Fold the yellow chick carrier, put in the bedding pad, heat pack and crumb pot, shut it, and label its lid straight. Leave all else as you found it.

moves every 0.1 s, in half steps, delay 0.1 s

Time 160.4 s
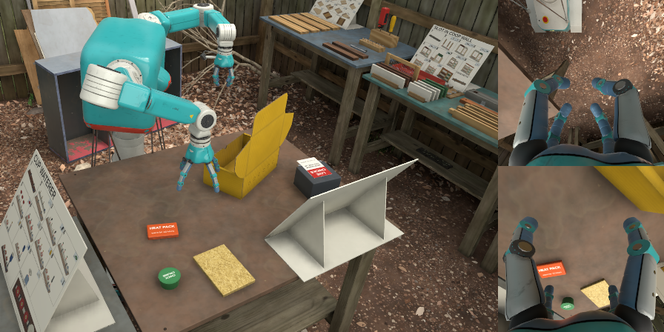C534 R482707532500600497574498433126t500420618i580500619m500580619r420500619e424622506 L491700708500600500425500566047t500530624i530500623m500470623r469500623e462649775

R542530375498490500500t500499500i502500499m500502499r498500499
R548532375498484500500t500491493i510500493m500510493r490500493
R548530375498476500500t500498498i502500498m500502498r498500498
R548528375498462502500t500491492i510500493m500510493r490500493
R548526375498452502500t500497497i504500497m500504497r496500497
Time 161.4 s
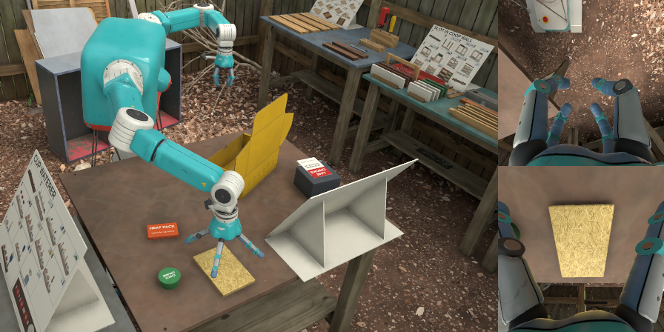C534 R504721472500600498598499482126t500398603i603500602m500603602r397500601e440649502 L491700708500600500425500566047t500530624i530500623m500470623r469500623e462649775

Rt500498497
hold
Rt500499499
R498500500t500501502i501500500m500501500r500500501
R500512502502500500500t500501501i500500501m500500501r501500501e508502503
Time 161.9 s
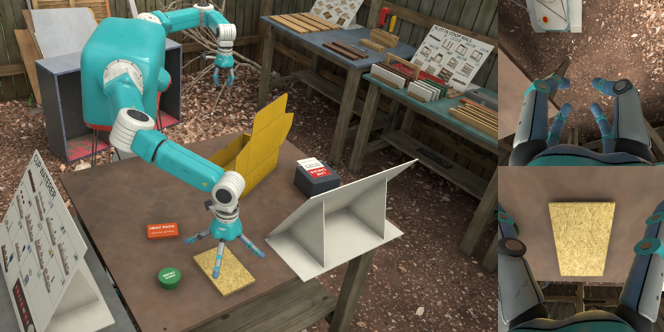C534 R504721472501600497599499483126t500396600i602500602m500602602r398500602e440649503 L491700708500600500425500566047t500530624i530500623m500470623r469500623e462649775

R500524502t500499500i501500499m500503497r499500499
R502528502504498500500t500505503i496500504m500498502r503500503
R500530500t500501500i498500502m500499501
R502532500502500500500t500498499i500500499r501500501
R500534502502500500500t500504503i495500504m500495505r505500504
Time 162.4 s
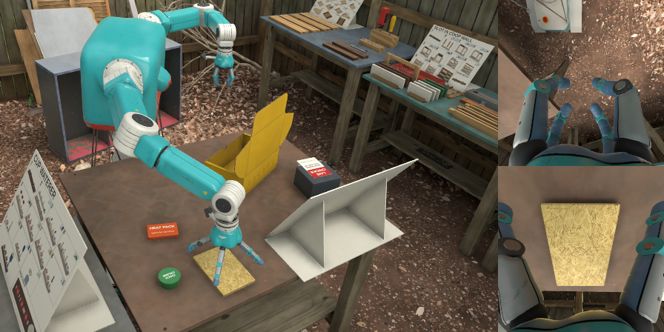C534 R505728472500600499599500484126t500401605i600500605m500601604r401500605e443652503 L491700708500600500425500566047t500530624i530500623m500470623r469500623e462649775

R500536502t500505503
R498532500t500503501
R498518500t500501500
hold
Rt500499499i499500501m500504496
